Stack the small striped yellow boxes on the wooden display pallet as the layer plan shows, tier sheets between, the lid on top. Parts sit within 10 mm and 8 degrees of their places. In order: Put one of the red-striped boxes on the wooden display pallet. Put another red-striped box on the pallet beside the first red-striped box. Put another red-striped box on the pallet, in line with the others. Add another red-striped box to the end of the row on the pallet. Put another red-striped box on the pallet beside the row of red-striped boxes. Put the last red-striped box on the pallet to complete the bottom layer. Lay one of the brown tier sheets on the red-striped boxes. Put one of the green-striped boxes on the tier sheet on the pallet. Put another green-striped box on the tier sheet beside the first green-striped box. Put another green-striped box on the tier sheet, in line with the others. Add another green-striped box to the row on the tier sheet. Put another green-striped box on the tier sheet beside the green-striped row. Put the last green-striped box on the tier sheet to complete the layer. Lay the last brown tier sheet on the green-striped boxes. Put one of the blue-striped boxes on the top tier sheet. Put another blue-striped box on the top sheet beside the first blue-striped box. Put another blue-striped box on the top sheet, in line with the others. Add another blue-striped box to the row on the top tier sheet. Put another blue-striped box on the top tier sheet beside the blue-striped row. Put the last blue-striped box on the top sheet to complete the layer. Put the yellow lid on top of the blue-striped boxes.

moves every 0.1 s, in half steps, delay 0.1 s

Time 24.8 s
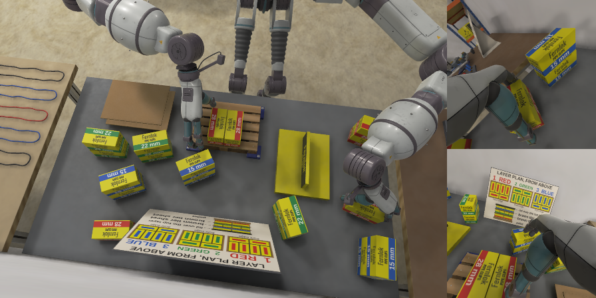C567 R479716358529595490467500406119t522477646i530639648m505640650e378666458 L615740299499600499411500545119t521515651i530369652m506376654e670680396

R425468418495538496500 L424428553500530500500
R424476420497538495500 L422440562503532500500
R424472420495538496500 L418444563502532501500e501476498
R425472421495536496500e512488474 L415450564502532501500e498476496
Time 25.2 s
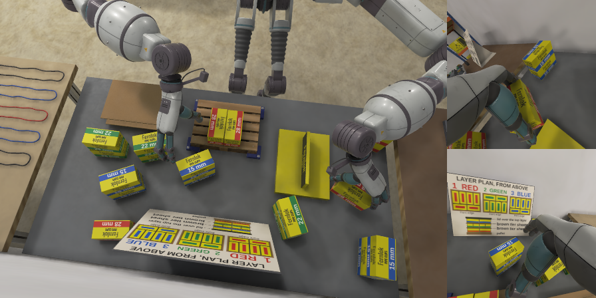C567 R463710341529594481443501418119t522477646i530639648m505640649e379665454 L600727311500600499422501563119t521515651i530369652m506376654e671675396

R425472421494536498500e514486469 L412462567502534501500e492482493
R424470420494538498500e515486465 L409470567502536501500e485488490
R427474420494538498500e519492461 L408484568503536500500e485492487
R425472418494538498500e518492455 L407494570503538500500e479496484
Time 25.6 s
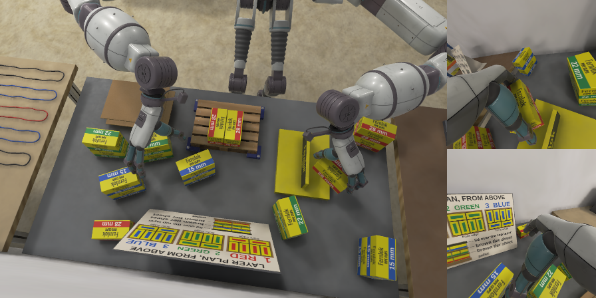C567 R447704324526592471424501435119t522477646i530639648m505640649e382662447 L582720325500600499440501580119t521515651i530369652m506376654e669672394

R425474418493538499500e524490452 L405500571502538501500e473500482
R427472420493538499500e528488450 L405500571502538501500e472502481
R428474421493538499500e531490447 L405506571502536501500e467504477
R427472420493538499500e536490444 L405510571502536501500e461506474
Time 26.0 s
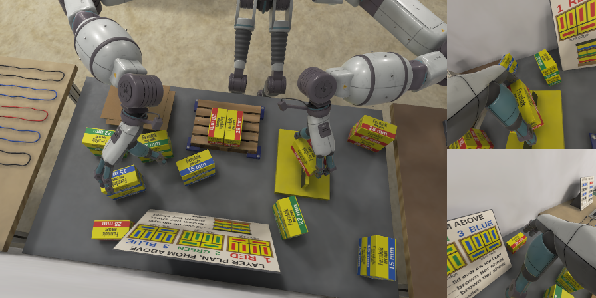C567 R432698307519591462410501457119t522477646i530639648m505640649e387660438 L562720339500600499463501593119t521515651i530369652m506376654e663672390

R428476418493538502500e539490441 L407518570502536501500e459510474
R430480420493536502500e543490439 L405522568502538501500e454512473
R437496426493532502500e542496443 L409526567502536501500e454514473
R444518437493530502500 L414526565502534501500e452516473
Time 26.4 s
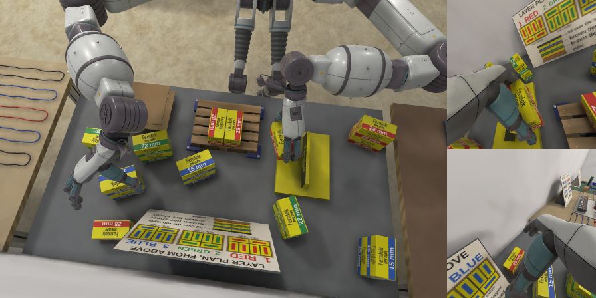C567 R416693291509589455402501481119t522477646i530639648m505640649e396658426 L543724354500600499489501599119t521515651i530369652m506376654e654675384

R457546452495524503500 L426520557502530501500e458514479
R469572465495516503500 L439516545502524501500e462512483
R483596480496510502500 L458512530502516501500t501468505i500521505m500511501e474508488
R491610489 L474508520502510501500
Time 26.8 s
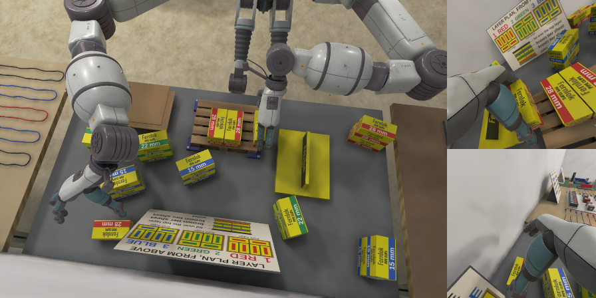C567 R408701282503588452400500495119t522477646i530639648m505640649e400661420 L530728364500600500507500600119t521515651i530369652m506376654e647676381

R495614493499504502500 L489502509
R497608495e505540494
R500594497e505532494
R497574497e505526494
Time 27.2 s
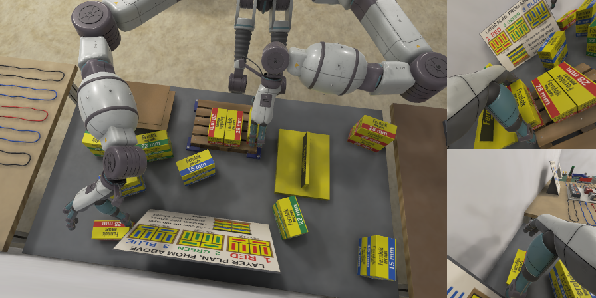C567 R407725280502587451400500497119t517473645i530639648m505640649e400671418 L527729366500600500511500599119t521514651i530369652m506376655e645677380

R494566495500504503500t505505503
R494556489t506507503
R496544486t508509504
Rt510511505
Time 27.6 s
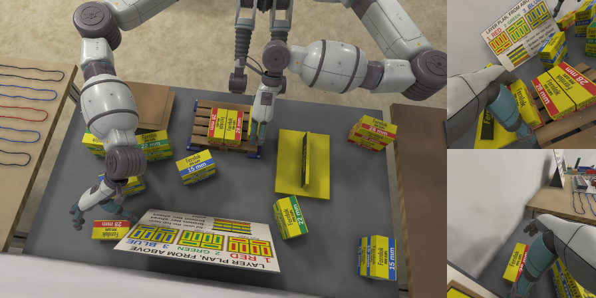C567 R406731282506586450400504495119t516470644i530639648m505640649e399674420 L527728367500600500511500599119t521514651i530369652m506376655e645677380

Rt511512505
R499532486t512514505
Rt513515505
R498532485t513516505
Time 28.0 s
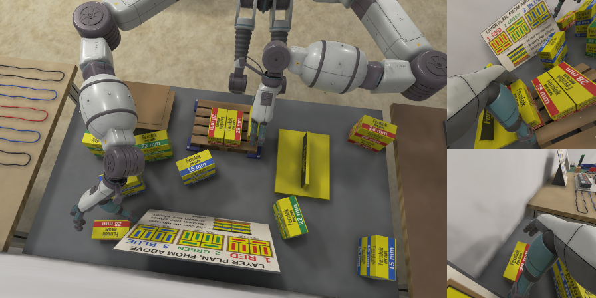C567 R407732282509586450400506492119t517472644i530639648m505640649e399674421 L527728367500600500511500599119t521514651i530369652m506376655e645677380

Rt514516505 L497504492t501470505m499512501
Rt514516505 L496506489
Rt515516505 L496508486
Rt516517505
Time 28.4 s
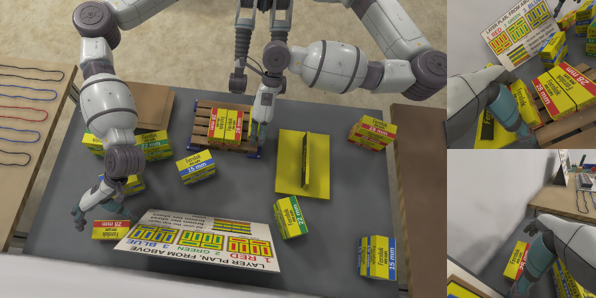C567 R407732282509586450401506491119t517474644i530639648m505640649e398674421 L527729367500600500511500599119t521514651i530369652m506376655e645677380

Rt515518505
hold
hold
R493530483502520515500t507508504i500498502m500497502 L494510492
R495530485504522517500t504506504 L490518494500502500500
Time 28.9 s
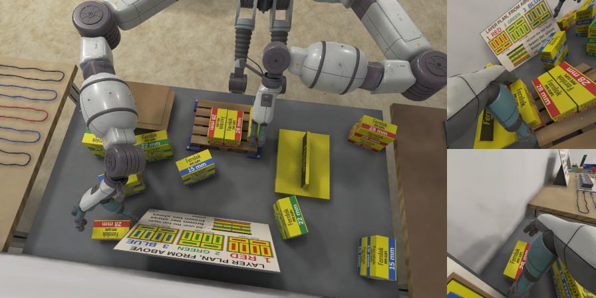C567 R408732282509586450401505491119t518475645i530639648m505640650e398674421 L527729366500600500511500599119t521514651i530369652m506376655e644678380

R496538483504524520500t504503502i500499500m500499500 L484528494
R500550484506524521500t505509504i500496501m500498500 L480532496
R500568484504522522500t508509505i500499500m501500500 L477536496501500498500
R497588479506520521500t511511506 L478536494
